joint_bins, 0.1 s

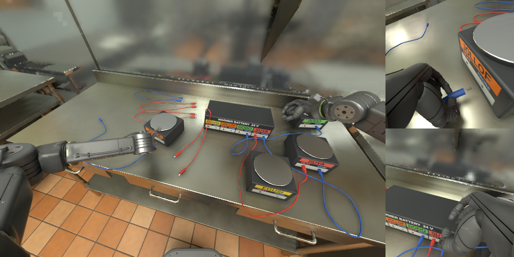R joints 92 81 -93 104 81 -40 58, 561 -357 210, 21 51 -84, 94 -34 3, 8, tips 15 24 90, 15 54 92, 6 36 62, -8 34 55, -18 33 50. L joints 73 46 -99 108 35 -80 145, 542 197 23, 30 -30 -91, -47 -87 14, 1, tips 15 -28 90, 15 -47 92, 6 -37 55, -9 -36 48, -18 -35 44. Torso joints 793. Base. Head 0 45. Camera 135 -1 565, 71 0 -71, 0 -100 0

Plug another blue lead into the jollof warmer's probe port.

128 128 128 128 128 128 128 28 128 128 128 128 128 128 128 128 128 128 128 128 128 128 128 131 126 125 126 130 129 129 0 128 128 128 128 128 128 128 128 128 128 128 128 128 128 128 128 128 128 128 128 128
